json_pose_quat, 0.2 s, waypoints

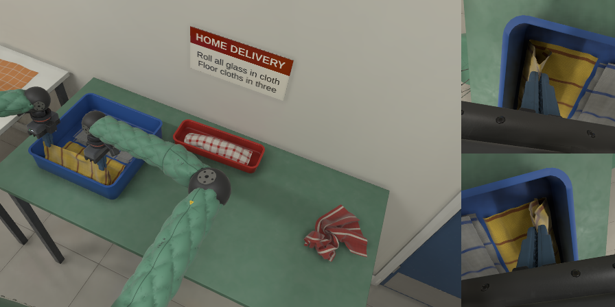R 680 267 977, -12 -1 -99, -99 -7 13, 2. L 663 511 976, -13 -1 -99, 99 7 -13, 2. Camera 115 -472 2140, 58 24 -78, 47 -88 8
{"right": {"position": [0.680, 0.267, 0.977], "rotation": [0.048, 0.730, -0.681, -0.041], "gripper": 0.002}, "left": {"position": [0.663, 0.511, 0.976], "rotation": [0.043, -0.680, -0.730, 0.049], "gripper": 0.002}}

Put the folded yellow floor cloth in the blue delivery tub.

{"right": {"position": [0.702, 0.268, 0.957], "rotation": [0.058, 0.729, -0.680, -0.049], "gripper": 0.003}, "left": {"position": [0.686, 0.513, 0.957], "rotation": [0.052, -0.680, -0.730, 0.053], "gripper": 0.003}}
